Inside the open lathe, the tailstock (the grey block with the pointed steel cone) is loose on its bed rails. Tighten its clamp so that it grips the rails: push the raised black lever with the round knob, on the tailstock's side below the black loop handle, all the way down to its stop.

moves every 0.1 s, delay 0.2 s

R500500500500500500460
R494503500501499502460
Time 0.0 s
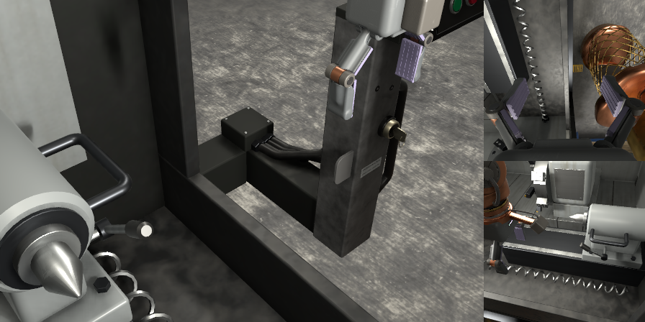C540 R532583375500600500577500564096e589526382

R483508499503496506460
R471515497505493510460
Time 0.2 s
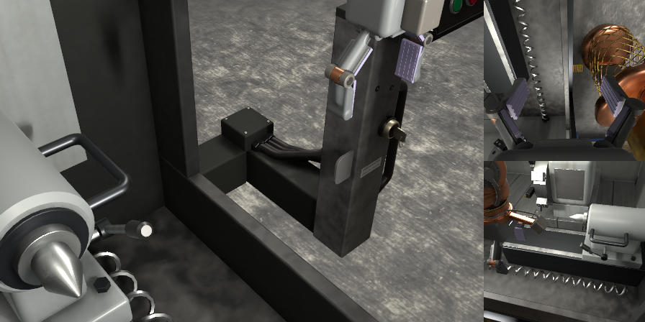C540 R532583375499600500576500565093e589526381

R461519496507492513460
R457522496508491515460
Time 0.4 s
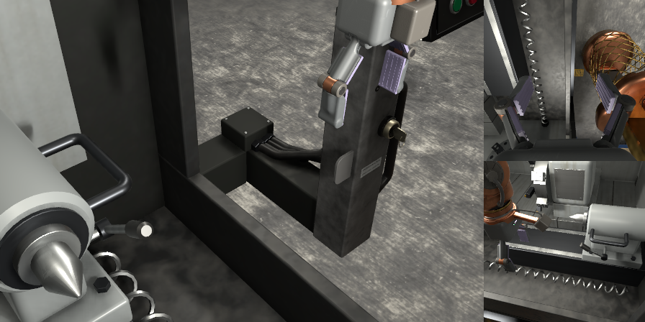C540 R526586374493600504573503568077e588527379

R456523495508490516460
R456522495508490516460
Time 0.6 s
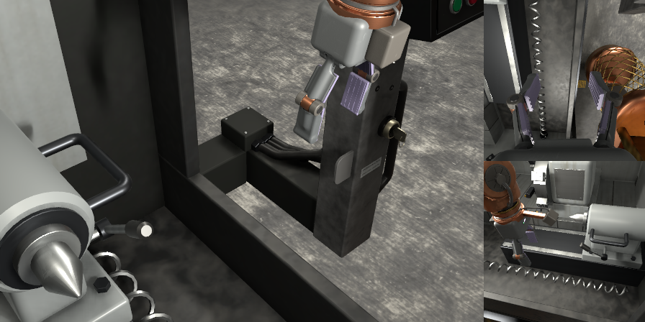C540 R517591373483598509568505573059e585530376

R455522496507490516460
R456523495507491515460
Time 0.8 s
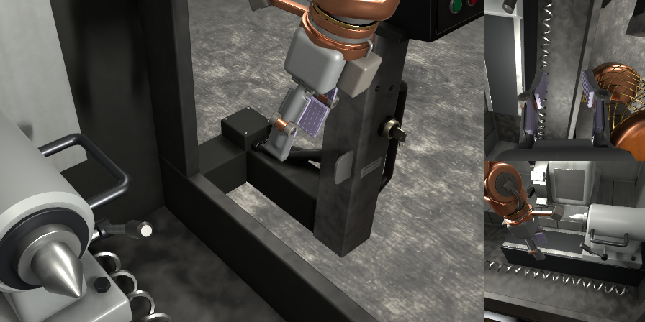C540 R507596372472595512562508578041e583534374

R456523496507491515500
R455522495507491515500
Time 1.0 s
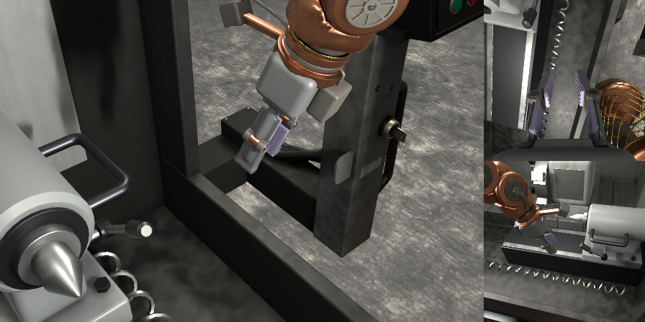C540 R498600371462591515556510582023e581538372

R456521495507491515500
R460520495506492513500
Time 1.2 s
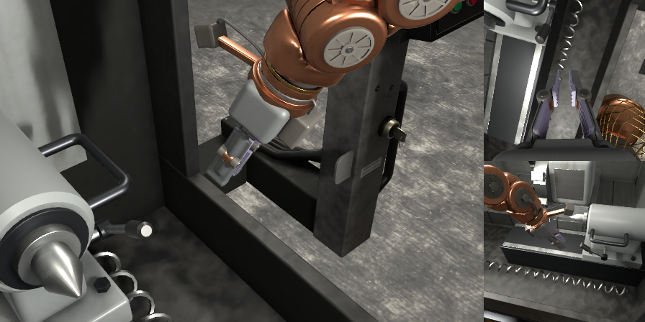C540 R489605370452586517550511586005e577543370

R465519496505493511500
R472514497504494509500
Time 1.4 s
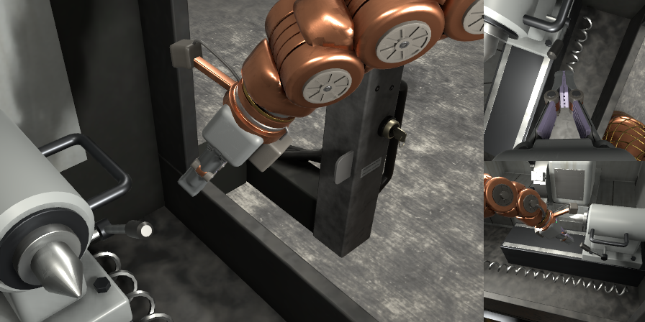C540 R482608369446582518545511589000e575545369

R481509498503496507500
R489504498
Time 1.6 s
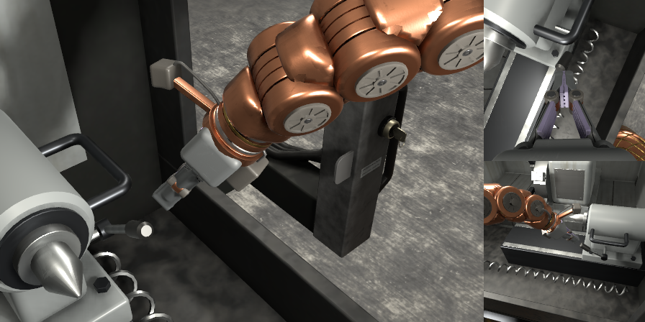C540 R475613368440578518540510591000e572551368

R496503499500499502500
hold
